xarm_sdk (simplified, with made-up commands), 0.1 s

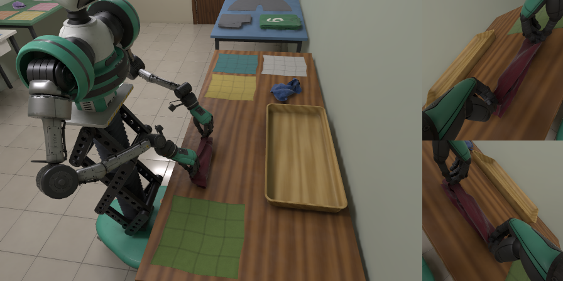R 335 -96 829, 1 1 -100, 93 37 1, 0, tips 15 48 121, 20 59 125, 4 56 124, -13 53 122, -27 55 110. L 353 130 830, 0 0 -100, -90 44 0, 0, tips 14 -47 122, 21 -55 125, 4 -56 125, -13 -51 122, -28 -53 110. Base. Camera 575 -858 1680, -14 74 -66, 99 15 -3
right.set_servo_cartesian([335.5, -95.7, 829.4, 179.6, -0.2, 111.9])
right.set_gripper_position(0)
right.move_thumb(15.3, 47.8, 120.7)
right.move_index(20.0, 59.5, 125.3)
right.move_middle(4.2, 55.8, 124.0)
right.move_ring(-12.7, 52.6, 121.8)
right.move_little(-27.1, 55.2, 109.5)
left.set_servo_cartesian([353.1, 129.8, 829.7, -179.9, 0.2, -116.2])
left.set_gripper_position(0)
left.move_thumb(13.8, -46.8, 121.5)
left.move_index(20.7, -54.9, 124.7)
left.move_middle(4.3, -56.4, 125.0)
left.move_ring(-12.7, -51.2, 121.8)
left.move_little(-27.5, -53.4, 109.6)
base.move(0.0, 0.0, 0.0)

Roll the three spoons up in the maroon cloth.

right.set_servo_cartesian([330.3, -95.9, 820.5, 179.6, -0.2, 112.2])
right.move_thumb(18.0, 64.2, 112.5)
right.move_index(20.0, 44.1, 119.1)
right.move_middle(4.5, 51.4, 122.0)
right.move_ring(-12.7, 53.0, 121.8)
right.move_little(-27.0, 55.2, 109.5)
left.set_servo_cartesian([348.5, 130.3, 823.5, -179.9, 0.2, -115.3])
left.move_thumb(18.1, -65.8, 111.6)
left.move_index(19.8, -41.2, 118.8)
left.move_middle(4.8, -49.5, 121.6)
left.move_ring(-12.7, -51.0, 121.8)
left.move_little(-27.5, -53.3, 109.6)
